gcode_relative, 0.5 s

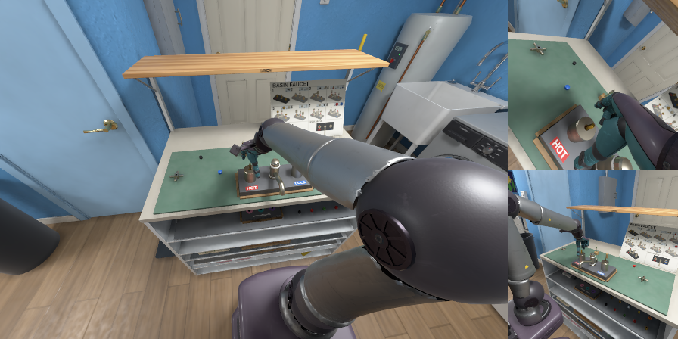R 487 99 122, 0 0 -100, 93 36 0, 70, tips 15 -12 123, 16 101 125, 6 44 76, -10 40 66, -21 39 60. Base. Head -7 46. Camera 21 143 580, 69 -9 -72, -13 -99 0

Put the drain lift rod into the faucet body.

G91 G1 X11.5 Y0.5 Z9.7 A0.1 B-0.2 C1.8 S47.1
M100 (thumb) -0.1 16.4 1.0
M100 (index) -0.8 -16.5 0.1
